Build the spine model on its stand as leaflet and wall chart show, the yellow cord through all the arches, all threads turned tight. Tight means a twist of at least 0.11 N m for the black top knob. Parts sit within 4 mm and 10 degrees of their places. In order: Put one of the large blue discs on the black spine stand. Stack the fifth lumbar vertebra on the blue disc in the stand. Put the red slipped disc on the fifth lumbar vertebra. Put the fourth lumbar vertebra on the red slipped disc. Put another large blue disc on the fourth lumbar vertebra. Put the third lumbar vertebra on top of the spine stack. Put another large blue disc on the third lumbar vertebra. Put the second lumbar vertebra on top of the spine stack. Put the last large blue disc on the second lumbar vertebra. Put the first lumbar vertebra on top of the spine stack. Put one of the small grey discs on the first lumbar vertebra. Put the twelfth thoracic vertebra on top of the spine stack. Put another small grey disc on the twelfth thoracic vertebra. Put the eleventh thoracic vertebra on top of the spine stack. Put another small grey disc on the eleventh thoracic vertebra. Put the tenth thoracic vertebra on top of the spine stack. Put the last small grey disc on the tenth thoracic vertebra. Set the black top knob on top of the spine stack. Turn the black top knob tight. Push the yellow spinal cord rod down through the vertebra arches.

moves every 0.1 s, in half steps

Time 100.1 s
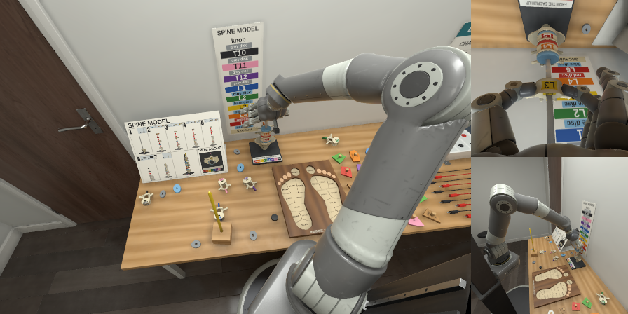C551 R519658432489582555401493490042t500465658i530596676m500530660r470604673e566551318

R500562498e486512528
R500544498t500505499i500499500m500490496e487508520
R500526498e490506512
R500512500e493502507
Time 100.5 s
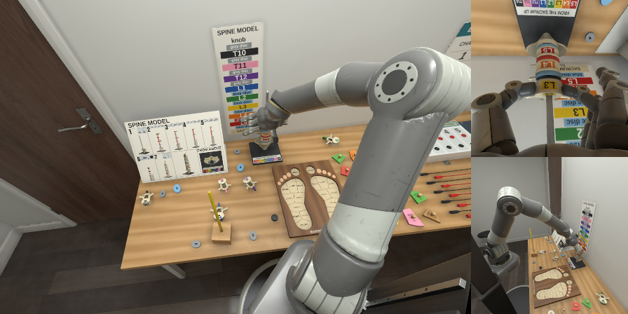C551 R519669432489582556401493490042t500465658i530595676m500530660r470604673e564553323

R500504500e496500503
Re498500500
hold
Rt500505499m500492497
Rt500502500m500496499r500501499
R502500500t500499500m500501500r500501500
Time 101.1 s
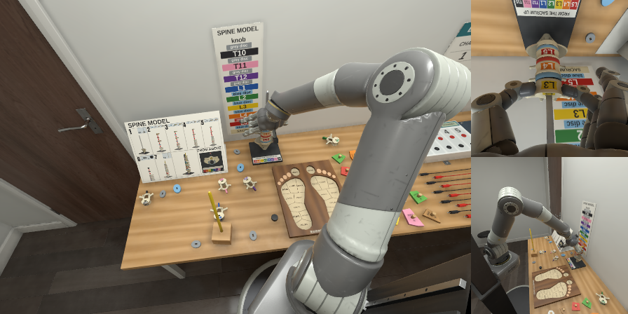C551 R519669432489582556401493490043t500465659i530595676m500531660r470603674e563554323

Rt500498500m500502500
Rt500497500m500503500r500502499
Rt500496501m500503502
Rt500496504i500512494m500505504r500509494
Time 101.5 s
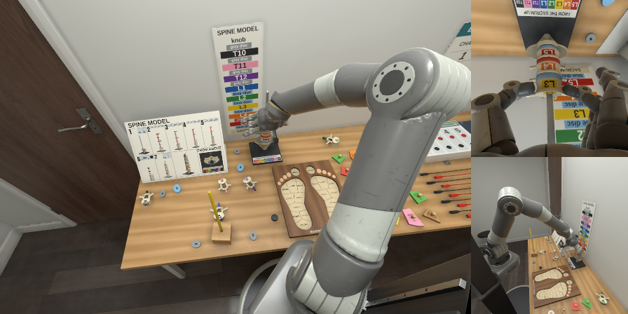C551 R519669432489582556401493490050t500461659i530595676m500534661r470605672e563554323

Rt500499502i500520489m500504504r500514490
Rt500499503m500503503
R500492490t500496509i500515490m500509514
R503484477t500492514i500512491r500506495
